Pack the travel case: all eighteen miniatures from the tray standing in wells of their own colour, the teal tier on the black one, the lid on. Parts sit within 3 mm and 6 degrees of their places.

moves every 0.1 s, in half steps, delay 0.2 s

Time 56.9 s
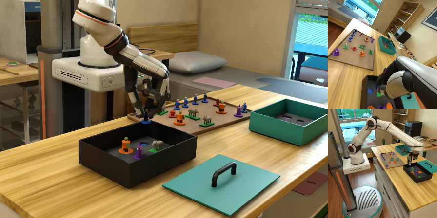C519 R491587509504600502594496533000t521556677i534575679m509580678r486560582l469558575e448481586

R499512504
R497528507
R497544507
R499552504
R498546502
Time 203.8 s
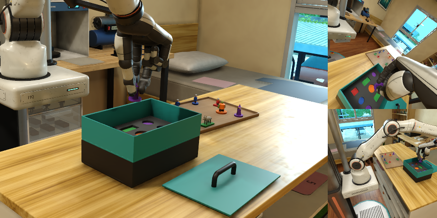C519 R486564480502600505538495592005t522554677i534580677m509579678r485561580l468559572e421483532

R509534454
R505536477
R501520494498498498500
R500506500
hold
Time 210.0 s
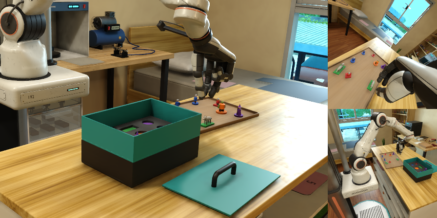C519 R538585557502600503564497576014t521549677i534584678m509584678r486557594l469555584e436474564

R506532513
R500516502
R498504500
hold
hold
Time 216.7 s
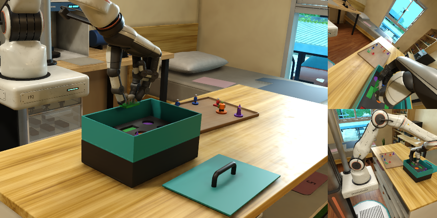C519 R481573497504600503565495576032t521538677i534593679m509589678r486558587l470557579e411468547

R494528501495504483500
R494542503498502486500
R496550501
R498544500500500498500
R500532502
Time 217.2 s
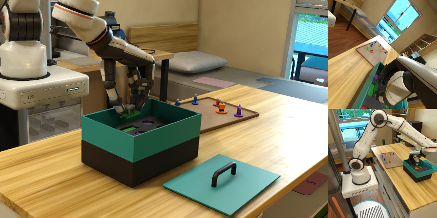C519 R481582497516599500566489574032t521538677i534593679m509589678r486558587l470557579e409468546

R498518502
R498510502
R498504500
hold
R494498501
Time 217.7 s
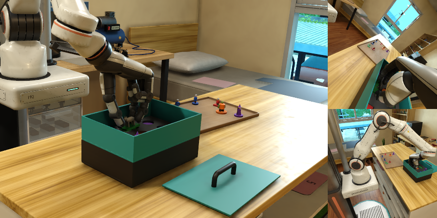C519 R481589497516599500566489574032t521538677i534593679m509589678r486558587l470557579e411470543

R492500501
R496502501501500506500
R504502499502500512500
R508504501502500516500
R508504501503500518500
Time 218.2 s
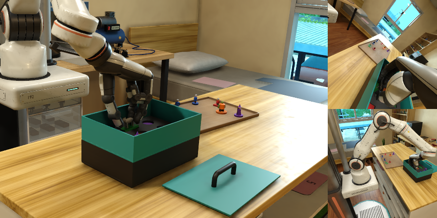C519 R480589497513599501566491574032t521538677i534593679m509589678r486558587l470557579e411470543

R506502501502500512500
hold
hold
R498500500500500500500t501504499i499496499
Rt500501500i500499500
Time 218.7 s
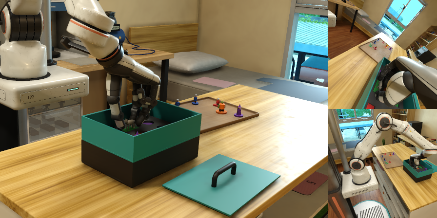C519 R482590497503600503567496574032t521538677i534593679m509589678r486558587l470557579e415473541

R498502500t500499500i500501500m500501500
R498506500t500499500m500502500
Rt500498500i500502500m500503500
R498502500t500497500i500503500m500503500
Rt500493500i500507500m500507500r500500501l500500501
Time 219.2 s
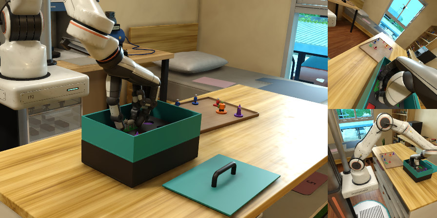C519 R482591496503600503567496574034t521537677i534594679m509590678r486558587l470557579e415473541

R498498502t500491500i500506499m500508500r500500503l500500502
R498478502t501491500i500503499r500498504
R498454502r500499504l500500502
R499434508t500502500l500500502
R505432519t500505500r500500503l500500502
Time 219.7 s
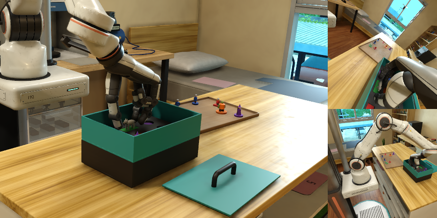C519 R482588497503600503567496574050t521528677i534601678m509600678r486557590l469557580e415473541

R515442544502496500500
R525458569502494500500l501499501
R530480588500492500500l501499501
R533496598500490500500
R534508600502490500500l500499501
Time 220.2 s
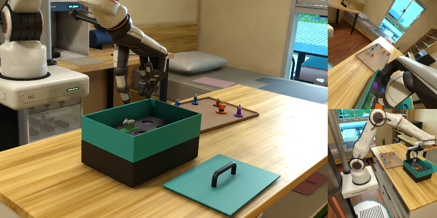C519 R486574508503600503565496576046t521533677i534600678m509600678r486556594l470556583e411466551

R536512600502492500500
R536514600502492500500
R534514600502492500500
R534516600502492498500
R533514598502492498500
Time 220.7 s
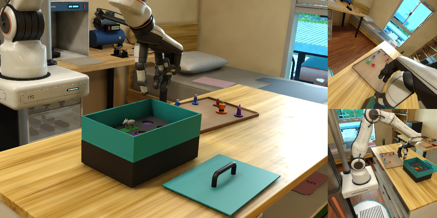C519 R497576535502600503558497581046t521533677i534600678m509600678r486556594l470555584e413462562

R534514600502490498500
R533516598502490498500
R533522596502492498500
R532530592504492497500
R526542577504494497500
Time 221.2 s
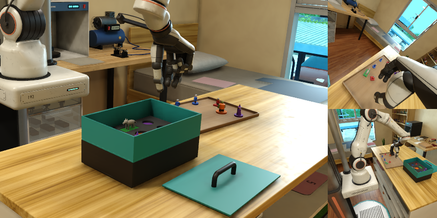C519 R507581562502600502551497586046t521533677i534600678m509600678r486556594l470555584e417462570

R519550558502496498500
R511546533
R502538514502498498500
R498520502
hold
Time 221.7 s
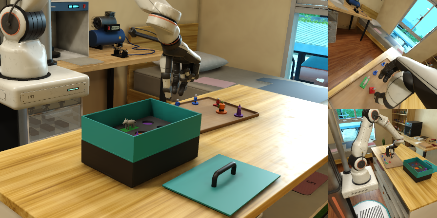C519 R513593578502600503547497588046t521533677i534600678m509600678r486556594l470555584e425465573

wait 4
R498498498
hold
R496498499
hold
hold
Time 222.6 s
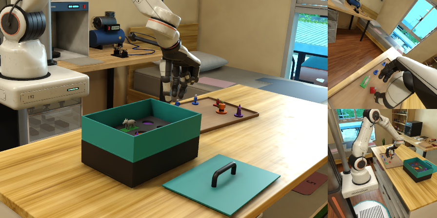C519 R513595578502600504547496588046t521533677i534600678m509600678r486556594l470555584e427466572

R500514500t500502500i500498500m500497500
R502530500t500508500i500492500m500491500
R500544500t500501500i499500500m500499500
R498546500t500509498i499496499m500496498r499501498l501500499
R496538501t500501500i500498500m500497500r499501500l501500501
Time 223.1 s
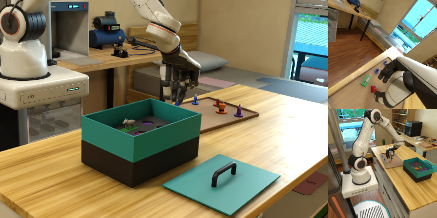C519 R514599578502600504547496588037t522537677i534596678m509594678r486556594l470555584e429467571

R496524501t500503500
R498510500t500501501i500497501m500497501r500500501l500500501
Rt500503500i500496500m500497500
Rt500503500i500496500
R496498499t500510498i499495499m500494498r500500498l500500498
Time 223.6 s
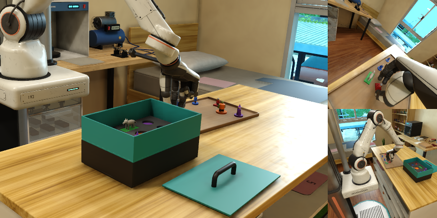C519 R514607579502600504547496588030t522541676i534593678m509591678r486557594l470555585e434471570

Rt500501500i500498500m500497500r500500499l501500500
Rt500502500i500496500m500496500r500500501
Rt500500501m500497501r500500501l500500501
Ri500496500m500496500
Rt500503500i500495500m500495500
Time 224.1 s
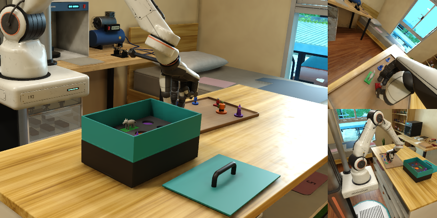C519 R514607578502600504547496588019t522546676i534587678m509585678r486557594l470555584e434470570

Rt500504500m500495500
Ri500495500m500495500l501500500
Rt500503500i500495500m500495500
Rt499503500i500495500m500495500
Rt499500500i500499500m500499500
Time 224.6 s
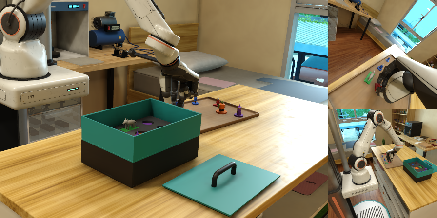C519 R514607578502600504547496588008t522550676i534580678m509578678r486557594l470555585e434470570

Rt500505499i499498499m500499499r500500498l500500498
Rt501508498m500498498r500500496l501500496
R498496500i499497499r500500496
R498480500t501508498i499496499m500496498r500500496l501501496
R496458499m500495498r500500496l501501496
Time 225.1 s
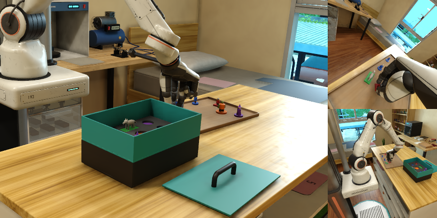C519 R514607578502600504547496588005t522551677i534579678m509577678r486557591l470555582e434470570

R490436489500502500500r500500496
R480422477500506500500r500501496l500501497
R467420457500512500500r500501496l500501497
R452428441500514502500
R444446428500518502500r500501496l500501497
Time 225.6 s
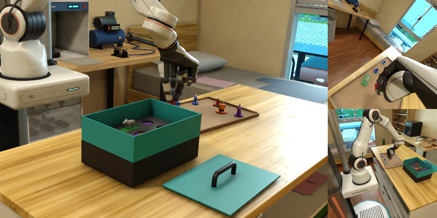C519 R511592575503600503550495587005t522551677i533579678m509576678r486557585l470557577e425465572

R441460418500520502500
R440472414500520502500
R442478410500522502500r499502499l500501499
R443480410498522502500
R445478407498522502500
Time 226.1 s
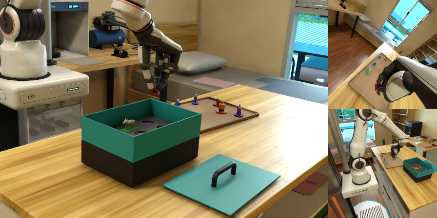C519 R496580554504600504565494576005t522551677i533579678m509576678r486558581l469558573e408458572

R451478404498520502500r499502499
R454480402498520502500
R458480397498522502500
R460480397498522502500
R466480400498522502500
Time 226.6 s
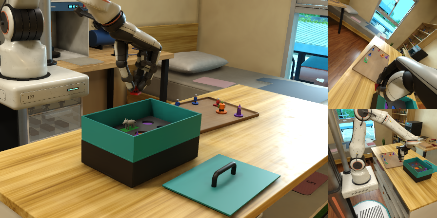C519 R482574528505600503579494561005t522551677i533578678m509576678r485561580l469559572e401457570

R470480397498522502500
R472482395498520502500
R474488395498520502500
R477498404498520502500
R481508416498518502500
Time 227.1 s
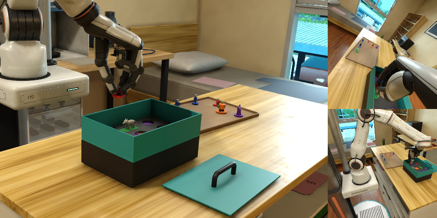C519 R473569500505600503590494544005t522551677i533578678m509576678r485561580l469559572e400459561

R487518443496512501500
R493524469496506501500
R496516490
hold
R498500502
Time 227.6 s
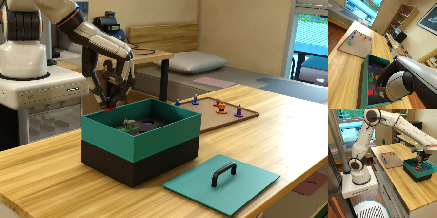C519 R469573484504600502594495533005t522551677i533578678m509576678r485561580l469559572e401463551

hold
hold
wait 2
R501498504
hold
hold
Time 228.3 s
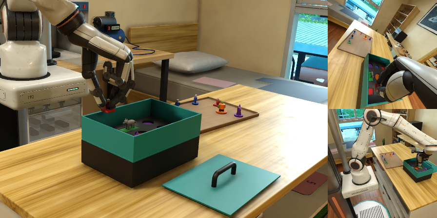C519 R469573483504600501594496533005t522551677i533578678m509576678r485561580l469559572e401463551

hold
R498512502
R498530502500502500500
R500546502
R500550502
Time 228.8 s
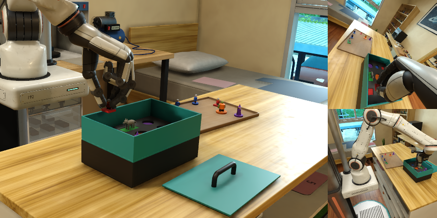C519 R470574484504600501594496533005t522551677i533578678m509576678r485561580l469559572e401463551

R498544500
R498536500
R498524502
R498516502
R498512502
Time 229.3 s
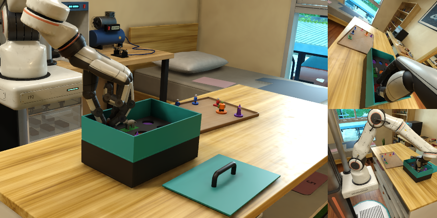C519 R470586484504600502594496533005t522551677i533578678m509576678r485561580l469559572e403467546

R498510502
R498506502
hold
hold
hold
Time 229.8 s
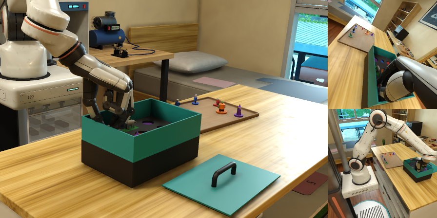C519 R470590484504600502594496533005t522551677i533578678m509576678r485561580l469559572e404468544

Rt501504499i500498499m500498499
Rt499500500i500499500m500499500
Rt500499500i500501500m500501500
Rt500498500i500502500m500502500
Rt500498500i500503500m500503500
Rt500497500i500503500m500503500
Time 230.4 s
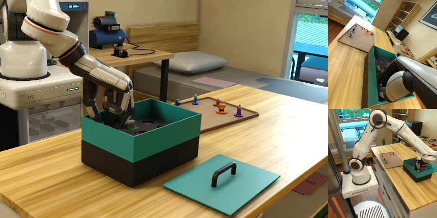C519 R470590484504600501594496533007t522550677i534579679m509577678r485561580l469559572e404468544

Ri500503500m500503500
Rt500500499i500503500m500505500r500499502l501497504
Rt500502500i500502500m500504500r501497509l501496505
Rr500498506l500499506
R498488502r500499504l501499504
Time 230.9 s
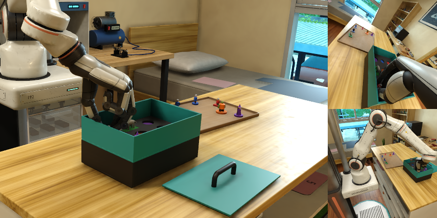C519 R470590484504600501594496533015t522548676i534584678m509583678r485560581l469557574e404468544

R498472502i500499500r500500503
R498452500l501500502
R498432500r500500503l501500502
R503424504r500500503l500500502
R508426511r500500503l500500502
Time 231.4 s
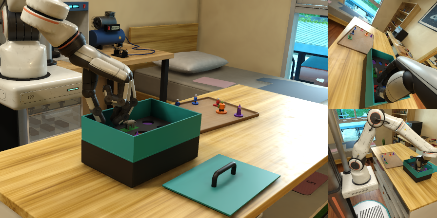C519 R470583484504600501594496533014t521549677i534584678m509584678r486558589l469556580e403466547

R522442525r500500503l500500503
R539464543r500499502
R556486558l501500502
R565504569
R568514572
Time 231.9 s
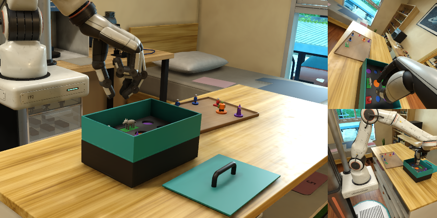C519 R476568490504600501594496533014t521549677i534583678m509584678r486557593l469556584e401461556

R570518574
R570518572
R570518570
R570520572
R570520572
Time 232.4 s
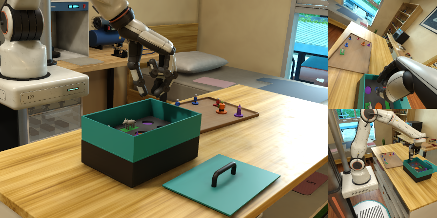C519 R496572510503600501594497533014t521549677i534583678m509584678r486557594l470556585e406460562

R567528569
R563540565
R551552555
R534562537
R518560522
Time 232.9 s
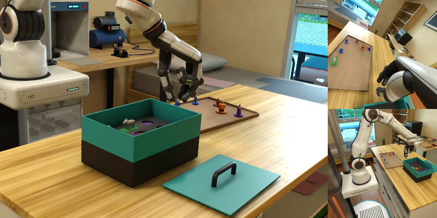C519 R515581528503600501594497533014t521549677i534583678m509584678r486557594l470556585e414462565

R507548509
R500526502
R496512501
hold
hold
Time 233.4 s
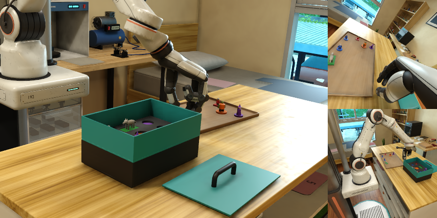C519 R520593532504600501594496533014t521549677i534583678m509584678r486557594l470556585e422466562

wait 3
R498498498
R498498498500498500500
hold
hold
R496498501
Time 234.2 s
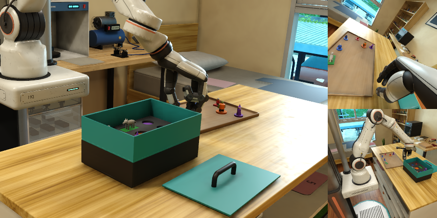C519 R520593532504600501594496533014t521549677i534583678m509584678r486557594l470556585e422466562

hold
B500506500
B500516500
B499528500
B499539500
B499548500
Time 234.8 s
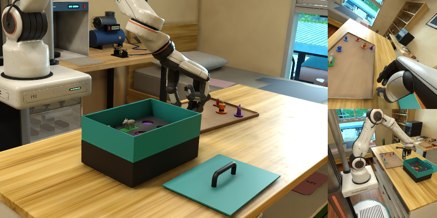C519 R522593535504600502594495533014t521549677i534583678m509584678r486557594l470556585e424466564

B499555501
B499561501
B499565500
B499564500
B499563500
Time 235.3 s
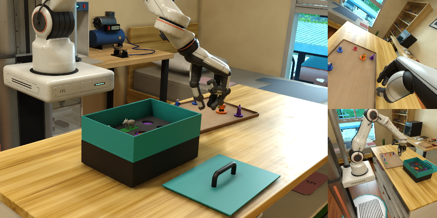C519 R542593557504600502594496534014t521549677i534583678m509584678r486557594l470556585e442466585

B499561500
B498555501
B498550501
B499540500
B500531500
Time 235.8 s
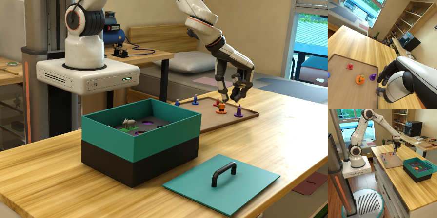C519 R564594583504600501594496534014t521549677i534583678m509584678r486557594l470556585e464466610

B500519500
B500509500
hold
hold
R502514500t500496500i500505500m500504500
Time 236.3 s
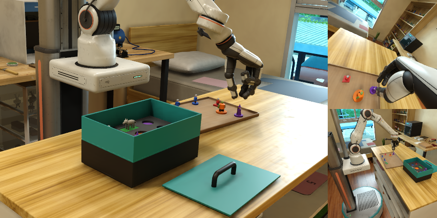C519 R571593592504600501594496534014t521549677i534583678m509584678r486557594l470556585e474466622

R506532499t500495500i500506500m500505500
R504544499500502500500t500495500
R500546500500502498500
R496538501
R496524501
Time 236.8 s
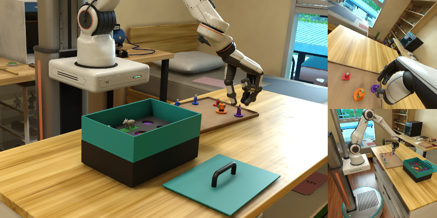C519 R572601591504600502594496533024t521544677i534589678m509589678r486557594l470556585e477468619

R498510500
hold
R498498500
hold
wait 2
Rt500507500i500494500m500494500
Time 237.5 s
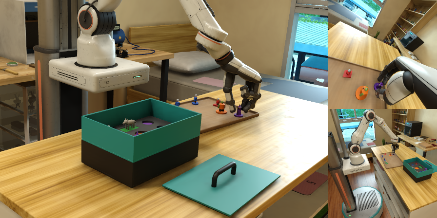C519 R572606591504600501594495533025t521544677i534589678m509589678r486557594l470556585e480471617

hold
Rt500507500i500493500m500494500
Rt500505500i500493500m500494500
Rt500505500i500493500m500494500
Rt500505500i500493500m500494500
Rt500502499i499497499m500498499
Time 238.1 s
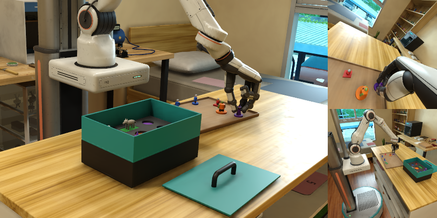C519 R572606591504600501594495533008t521552677i534581679m509581678r486557594l470556585e480471617

Rt500506498i499497498m500498498r500500499l500500499
Rt501510496i499496497m499497497r500500496l501500496
Rt501509497i499496498
R496490501r500500496l501501496
R496474501m500496499r500500496l501501496
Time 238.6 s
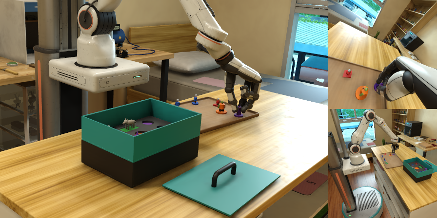C519 R572606591504600501594495533004t521553677i534578678m509579678r486557591l470556582e480471617

R491454493r500500496
R481438481r500501496l500501497
R466436465r500501496l500501497
R449442447
R438454437m500496498r499501496l500501497
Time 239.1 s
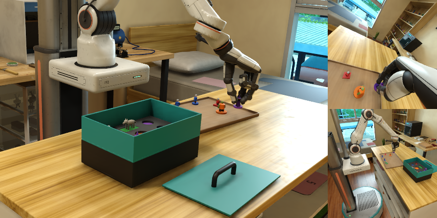C519 R570596589505600501594495533004t521554676i534578678m509579678r486557585l470557577e475467619

R431464432
R428470430
R428476428r500502498l500501498
R428480426
R430480428
